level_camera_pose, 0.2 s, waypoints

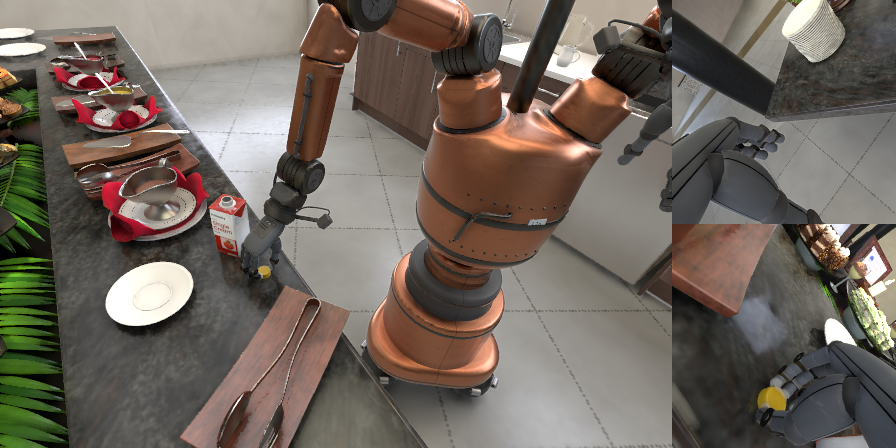R -110 548 490, 0 100 0, -71 0 -70, 20, tips 13 24 104, 18 57 105, 3 57 105, -11 51 102. L 382 206 353, 0 100 0, 10 0 100, 81, tips 13 10 103, 18 -89 104, 3 -89 105, -11 -90 102. Camera 564, 4 65 76, 100 -6 0
R472637372500600500429500430020t500500500i500500500m500500500r500500500 L595552338500600500510500600081t500500500i500500500m500500500r500500500

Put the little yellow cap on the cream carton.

R471630373500600500429500430005t501512496i499491498m500494498 L595551338
